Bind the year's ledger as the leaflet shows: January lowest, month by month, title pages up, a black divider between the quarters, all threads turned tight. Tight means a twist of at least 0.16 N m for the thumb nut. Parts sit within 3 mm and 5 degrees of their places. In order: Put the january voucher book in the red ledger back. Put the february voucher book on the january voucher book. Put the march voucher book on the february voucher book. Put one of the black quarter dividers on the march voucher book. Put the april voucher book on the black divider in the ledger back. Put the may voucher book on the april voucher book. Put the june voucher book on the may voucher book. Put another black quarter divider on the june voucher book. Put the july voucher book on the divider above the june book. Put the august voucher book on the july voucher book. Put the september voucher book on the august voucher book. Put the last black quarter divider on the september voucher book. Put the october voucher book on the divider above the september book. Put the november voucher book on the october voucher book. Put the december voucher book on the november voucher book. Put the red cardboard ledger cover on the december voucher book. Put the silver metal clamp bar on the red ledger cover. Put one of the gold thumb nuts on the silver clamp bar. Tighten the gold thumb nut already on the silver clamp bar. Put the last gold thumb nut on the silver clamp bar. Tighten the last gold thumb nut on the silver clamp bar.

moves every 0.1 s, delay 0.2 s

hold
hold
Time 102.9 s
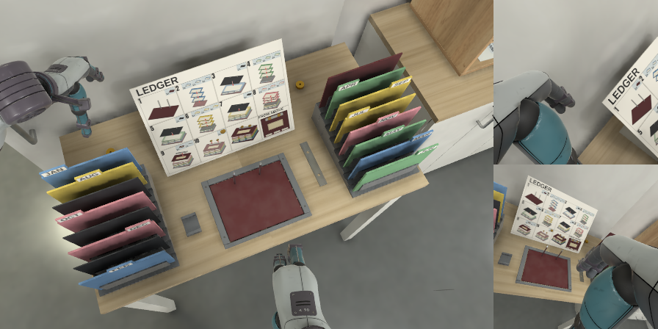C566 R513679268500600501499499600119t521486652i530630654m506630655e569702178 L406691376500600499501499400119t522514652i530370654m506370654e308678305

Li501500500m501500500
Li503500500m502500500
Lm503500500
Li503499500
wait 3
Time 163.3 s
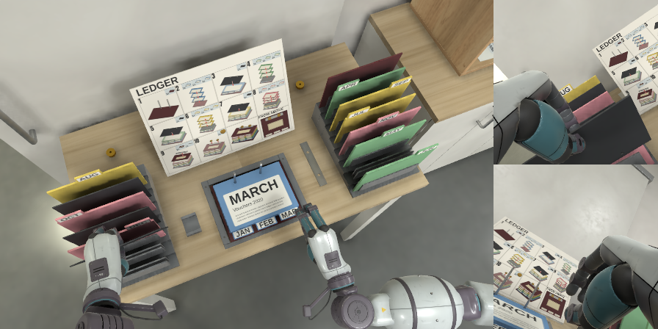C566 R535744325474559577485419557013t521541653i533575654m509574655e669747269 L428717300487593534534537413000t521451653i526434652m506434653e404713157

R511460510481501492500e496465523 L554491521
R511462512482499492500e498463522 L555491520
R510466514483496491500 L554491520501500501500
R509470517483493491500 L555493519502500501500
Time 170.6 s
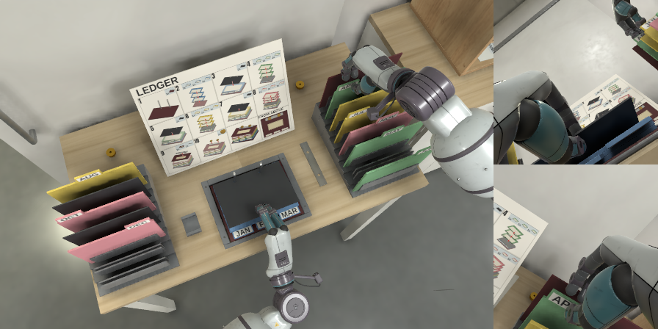C566 R565710404489596527466471589013t521541653i533575654m509574655e658705292 L508762330464534587506594465001t521455653i526433651m506434652e446765192

L507499481500500500500t501503499i501495501e496501492
L504499488t500503500i501496501m500497501
Lt500503500i503496502m501497501
Li505496502m502496502
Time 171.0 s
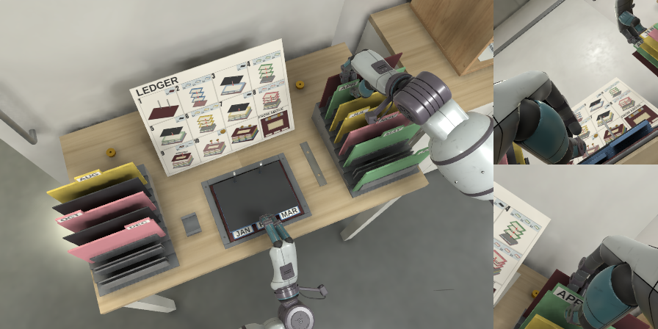C566 R565713404489596527466471589013t521541653i533575654m509574655e659707291 L511762322464535587506593465007t522457653i526428652m506430653e445766188

Li504496502
Rt500502500 Li504498501
Rt502511498i496488497m497491498 Li503500500m501499500
Li502501500m501499500
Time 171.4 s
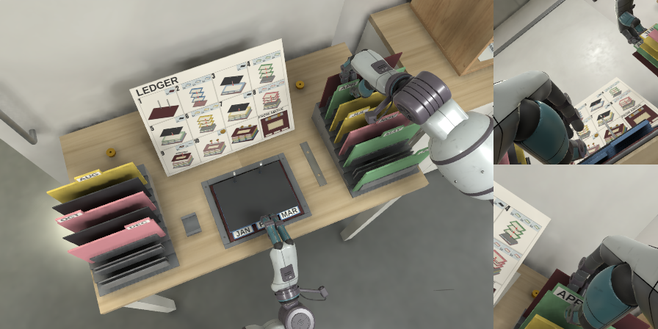C566 R565713404489596527466471589013t521541653i533575654m509574655e659707291 L511762322464535586506593465013t521459653i531424654m508426654e445766188

Rm498493498
Rt501511498i499489497m500495498
Rt502517496i500486495m501493496
Rt503523494i500485494m501491495
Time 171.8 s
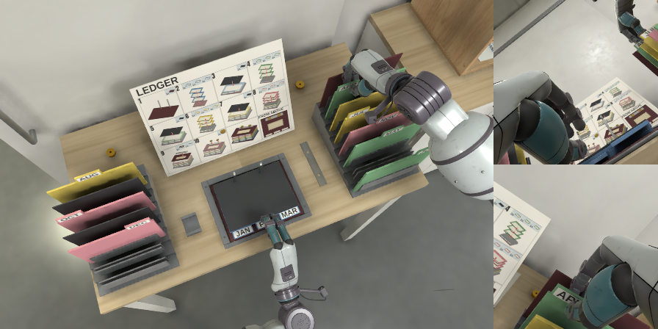C566 R565713404489596527466471589002t522546653i529567653m506568654e658707291 L511762322464535586506593465013t521459653i533425654m509426654e445766188

Rt504527491i499482492m501489494
Rt504532487m501487493
Rt504531487m501485492
hold
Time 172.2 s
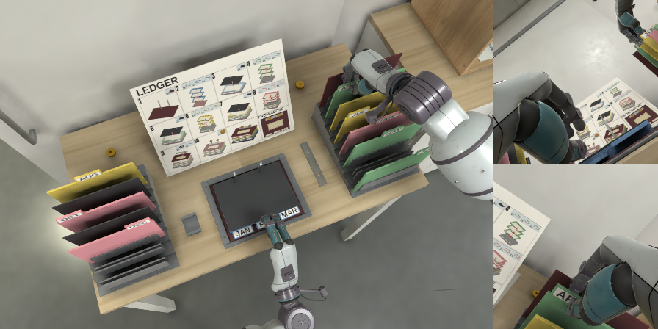C566 R565713403489596526466472590000t522547654i529567654m506568654e658707291 L511762322464535587506593465013t521459653i533425654m509425654e445766188

hold
R501490501 L497493498497500498500
R500477500e499487503 L493483495493499496500
R495459498 L487471492489498494500
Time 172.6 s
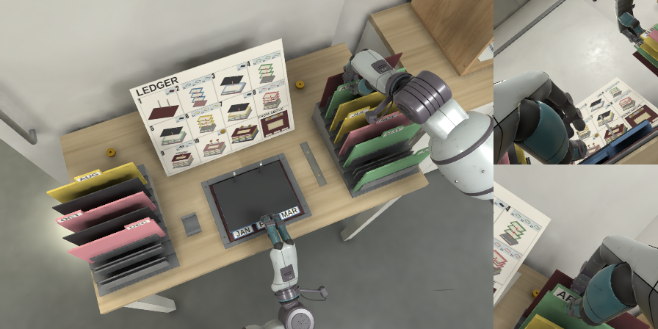C566 R565712404490596526465472590000t522548654i528568654m508568654e658706292 L510761322464536586507593464013t521459653i533425654m509425654e445766188

R487453495 L483464489486498493500e482481502
R470465488 L480459488484498492500e480476506
R454485482 L480458488483498491500e482474509
R445499480 L480460490483498491500e484474511
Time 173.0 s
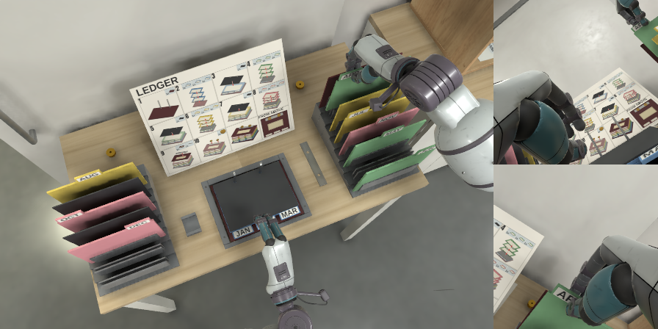C566 R560695401489596526466472589000t522548654i528567654m508566653e653699295 L504748317466554577517584448013t521459653i533425654m509425654e438759188

R445499480 L480460491483499492500e484471514
R446500479 L480462491483500493500e483469513
R446499478 L479463493483502493500e483466512
R445498477501500500500 L478466496483504494500e482464509
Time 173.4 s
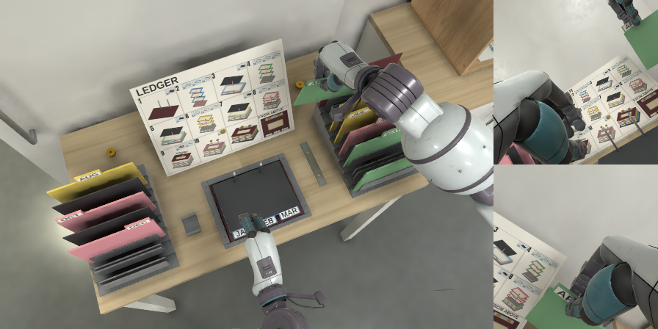C566 R537696393489596526466472590000t523547654i528567654m508565653e640699298 L496733313473575561527566430013t521459653i533425654m509425655e431748193

R447501475502500500500 L476470499482506495500
R455504466506499502500 L476475503483509496500
R466506457511499504500e501517497 L477479505485511497500
R482510451515499505500e518524494 L479484507487512498500
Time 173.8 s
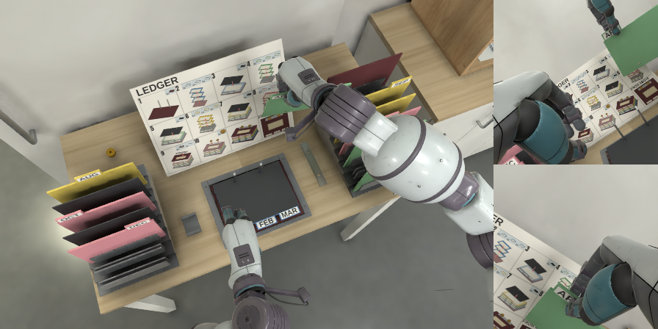C566 R516696382488595529466468588000t523547654i528567654m508565653e628700299 L487721311483589543525546414013t521459653i533425654m509425655e424733195

R493511449517498506500e526528491 L480487510488514499500
R499513449518498507500e528532489 L480492512488515499500
R499513450518498507500e525532488 L480493513489515499500
R498518451518498506500e519534487 L480496513490515499500
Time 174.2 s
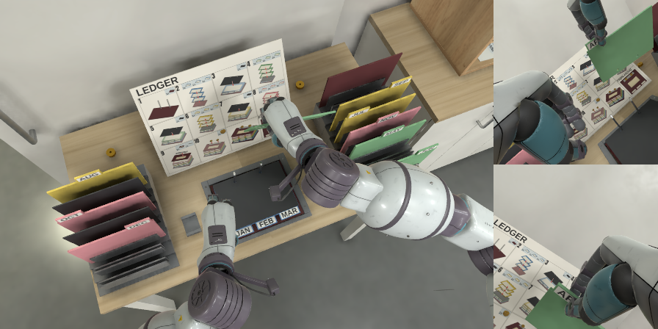C566 R511699365481586548468448579000t523547654i528567654m508565652e634708297 L480716314491595530510531405013t521459653i533425654m509425655e420725194

R497519454518499506500e515534487 L479496513490516499500
R497522457518499506500e511535485 L479495514490516499500
R497524459518499506500e509537484 L480495514490515500500
R496528461519499506500e506538482 L481494513490515500500
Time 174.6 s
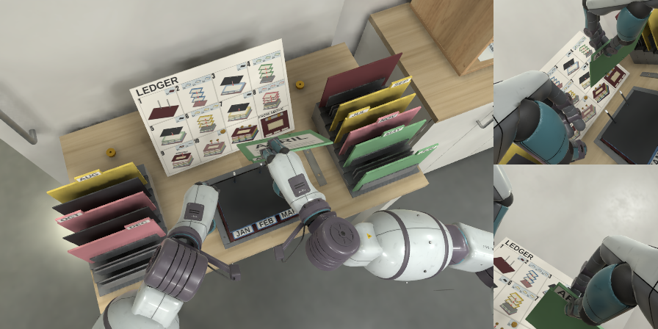C566 R509706343471566570473425560000t523547654i528568654m508565652e643725291 L470714319498599515486514402013t521459653i533425654m509425655e418716197

R495531463519499506500e503539481 L483495512491514500500
R493533466519499506500e501539480 L486496510493511499500
R492536468519499506500e498538479 L490498507495508500500
R491539470520499506500e496536479 L495498504497504500500
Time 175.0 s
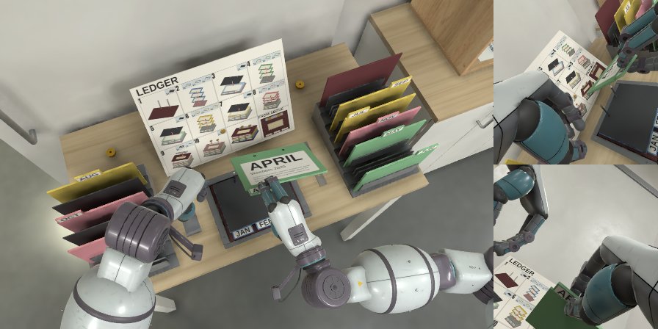C566 R507717328465543583480410538000t523547654i528568654m508564652e645741283 L464712323500600502467502406013t521459653i533425654m509425655e420710204

R491540472520500506500e494533480 L498499501
R491541472519500506500e491530481
R491538474518499505500e489525483
R492532479515499504500e490519487
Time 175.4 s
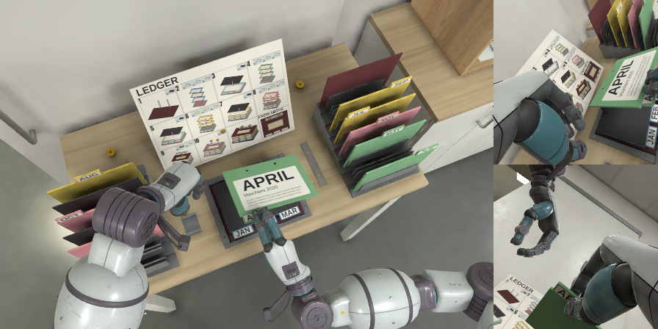C566 R504729318462519590488402515000t523547654i528568654m508564652e644751277 L462711324500600499463500407013t521459653i533425654m509425655e421709206

R495523486511500503500e490513492
R498513494506500502500
hold
hold
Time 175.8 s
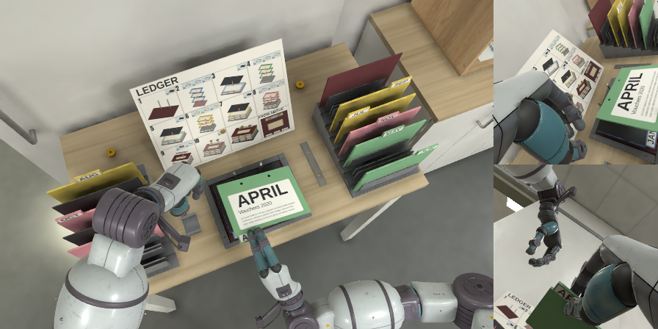C566 R501740309460499592494400496000t523547654i528568654m508564652e640760271 L462711324500600499463500407013t521459653i533425654m509425655e421709205

R500500500
R500500500501501499500
R500501500501500497500
R500501500502499495500
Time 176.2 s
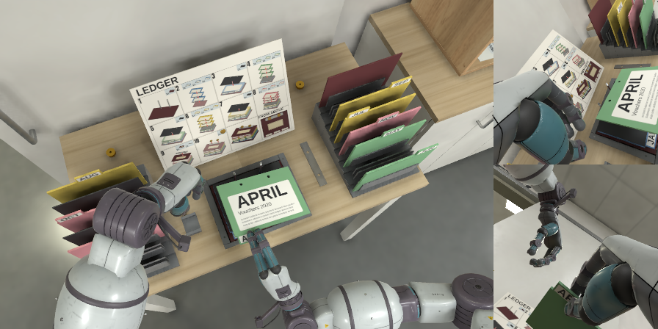C566 R502740310460499592494400496000t523547654i528568654m508564652e640760271 L462711324500600500463500407013t521459653i533425654m509425655e421709205

R500501499502499492500
R499501499503499489500
R500501499503498490500
R500501500502498493500
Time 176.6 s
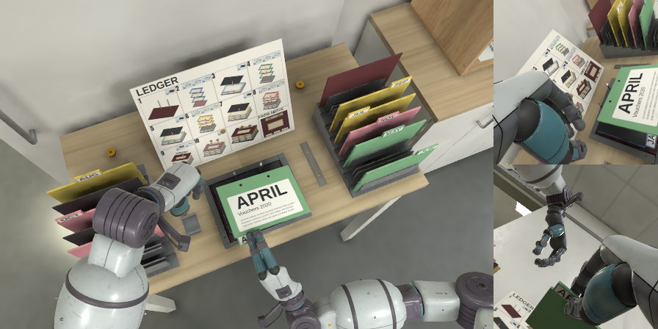C566 R501741309459501591483402493000t523547654i528568654m508564652e643758272 L462711324500600500463500407013t521459653i533425654m509425655e421709205

R500501499
hold
hold
hold
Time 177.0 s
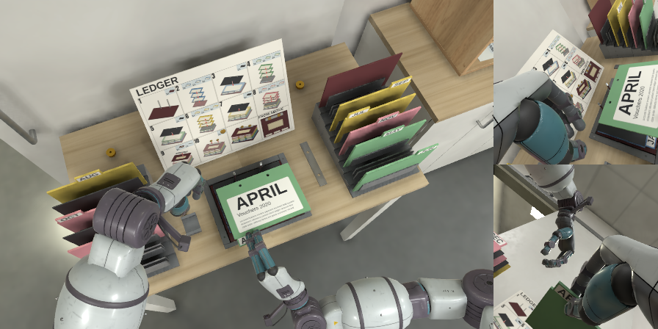C566 R501741309458502591477403491000t523547654i528568654m508564652e645756273 L462711324500600500463500407013t521459653i533425654m509425655e421709205

R498500506e498496504
R495501512e495494505
R492501520e493494506
R491501523e492496506
R493501520e493497505
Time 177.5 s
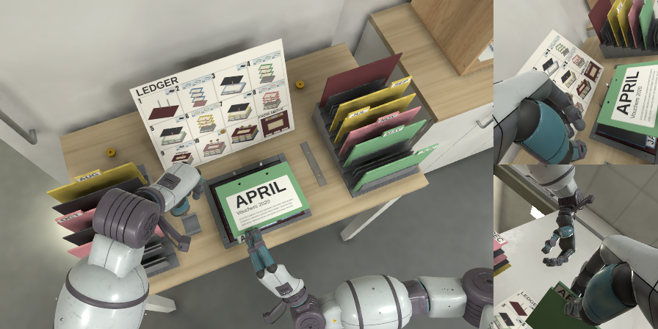C566 R500742312458502591477403491000t523547654i528568654m508564652e643754275 L462711324500600500463500407013t521459653i533425654m509425655e421709205

R495501514
R497503507
R499506502
R500509500
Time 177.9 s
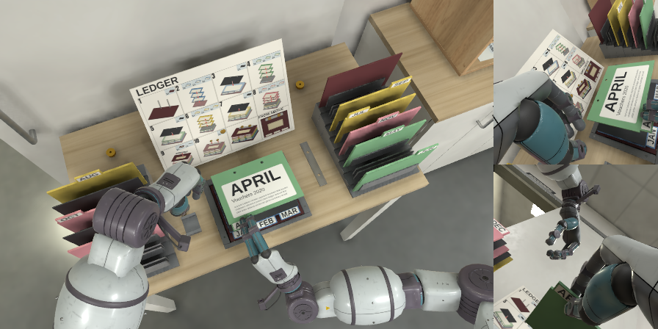C566 R497742320458502591477403491000t523547654i528568654m508564652e641753276 L462711324500600500463500407013t521459653i533425654m509425655e421709205

R500510500
R500511500
R500510499
R500509499
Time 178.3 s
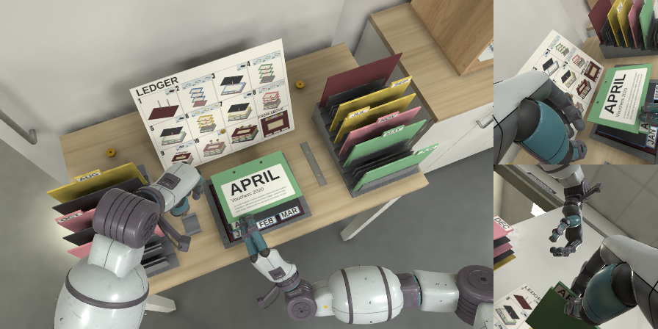C566 R497746320458502591477403491000t523547654i528568654m508564652e640755275 L462711324500600500463500407013t521459653i533425654m509425655e421709205

R500507500
R500504500
hold
R500500500
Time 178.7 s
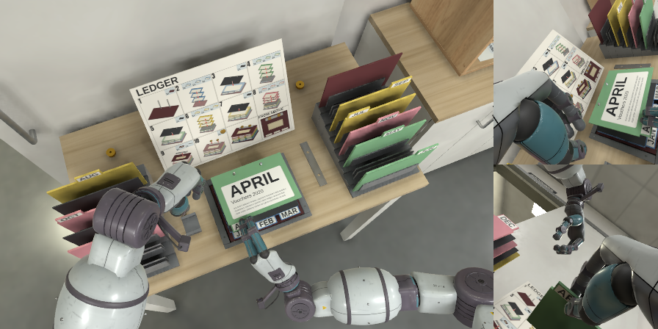C566 R497750320458502591477403491000t523547654i528568654m508564652e640756274 L462711324500600500463500407013t521459653i533425654m509425655e421709205

hold
R500501500
R501507499e499499501
R501514499
R500518500
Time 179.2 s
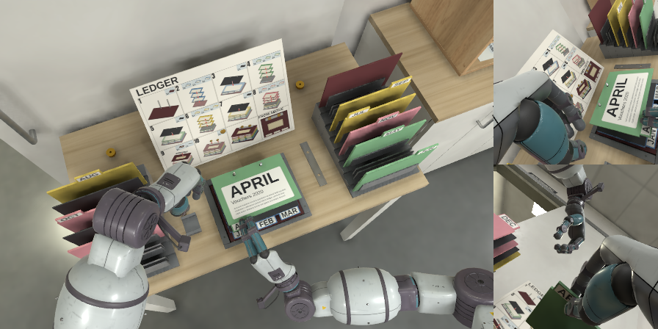C566 R497750320458502591477403492000t523547654i528568654m508564652e640756274 L462711324500600500463500407013t521459653i533425654m509425655e421709205

R499520499
R499516500497500498500
R500512501493500497500
R501508501488500495500
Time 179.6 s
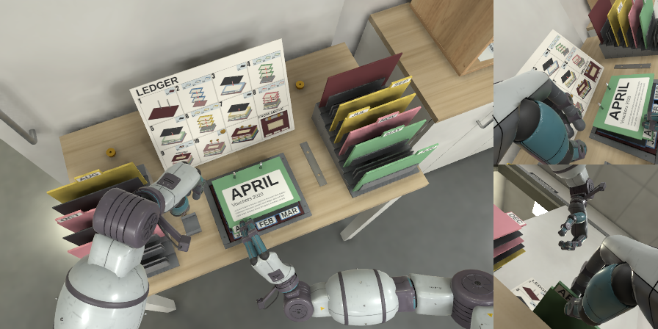C566 R497758320458502591477403492000t523547654i528568654m508564652e639759272 L462711324500600500463500407013t521459653i533425654m509425655e421709205

R501505499486500494500e508496501
R500502499487500495500e506495503
R500502499490500496500
hold
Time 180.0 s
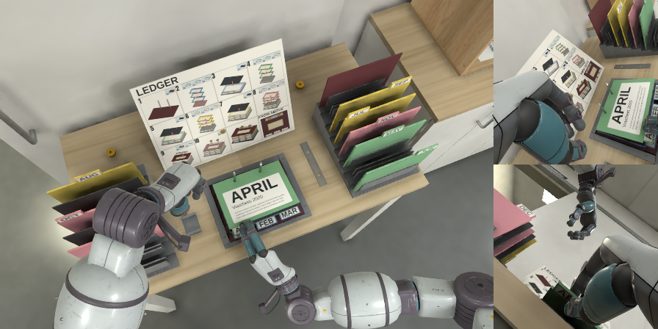C566 R497762320459520589471405508000t523547654i528568654m508563652e642758273 L462711324500600500463500407013t521459653i533425654m509425655e421709205

hold
hold
R500500499499500500500t498505498i501496498m499502501
Rt499502499i501499499m500501500
R501500498t501500500i499500500
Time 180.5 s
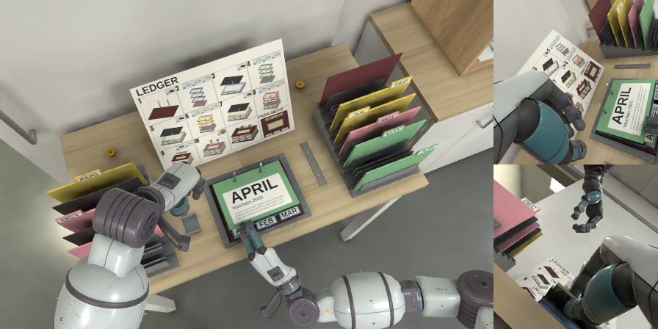C566 R497762320459526587468406514000t523547654i528567654m508563652e642758273 L462711324500600500463500407013t521459653i533425654m509425655e421709205

R502500496t501500500i499500500
R505500489i499500500
R508498483t500500499m500501500
R513493482497502499500t499498499i500503500m500503500e511500496
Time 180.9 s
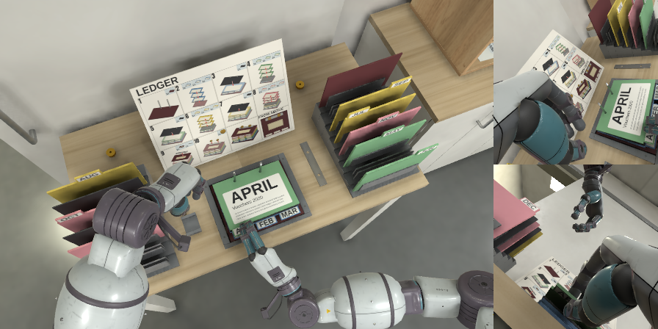C566 R497763319459527587468406515003t524544655i528569654m508565652e643758272 L462711324500600500463500407013t521459653i533425654m509425655e421709205

R518485488493504499500t499494499i501507500m500507501e514495499
R524476501489506499500t498495500i503506501m501507502e516490503
R527470513485507499500t498498500i504504501m501506502e516486506
R528465519483508499500i504501501e514481509
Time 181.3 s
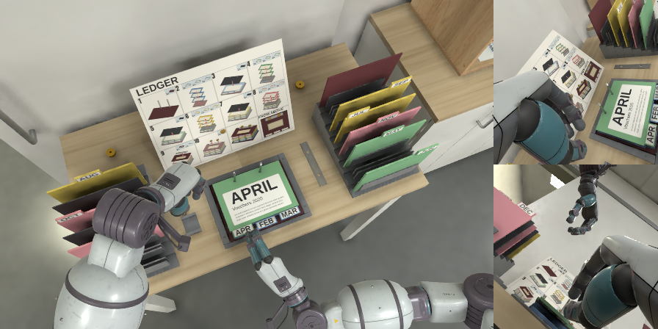C566 R504759313462533586468408522010t523541654i528574654m508569652e649757271 L462711324500600500463500407013t521459653i533425654m509425655e421709205

R528464520483509499500t499502499i503499500m501502501e511479511
R528465520483509498500e508478512
R527465520483509498500e506477513
R528464520483509499500m500501500e505475514
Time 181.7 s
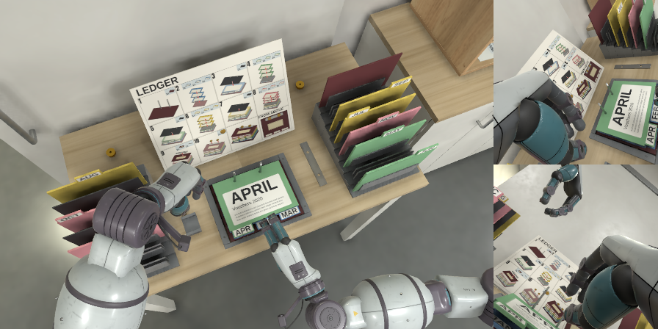C566 R514747319471551581470415543014t522540654i533576655m509574654e653751274 L462711324500600500463500407013t521459653i533425654m509425655e421709205

R529465521483509499500e505473514
R531466523483508498500e507472513
R534465526484507498500e511471511
R537468528485506498500e517470509
